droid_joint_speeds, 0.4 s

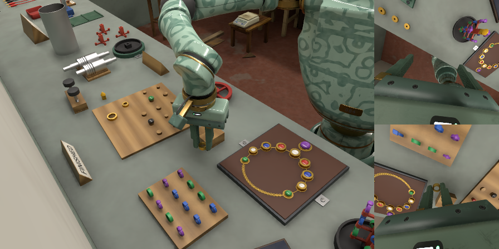R joints 99 46 -90 95 124 -110 68, 531 -247 941, 0 -1 -100, 28 -96 1, 19. L joints 120 51 -90 108 152 -127 104, 457 242 1087, 0 0 -100, 0 -100 0, 110. Torso joints 275. Base. Camera 944 49 1450, -58 -47 -66, -57 82 -8

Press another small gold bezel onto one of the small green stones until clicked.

[0.05, -0.56, -0.09, -0.07, -0.01, 0.09, 0.45, 1.00, 0.00, 0.00, 0.00, 0.00, 0.00, 0.00, 0.00, 0.00, 0.000, 0.000, 0.000, 0.000]
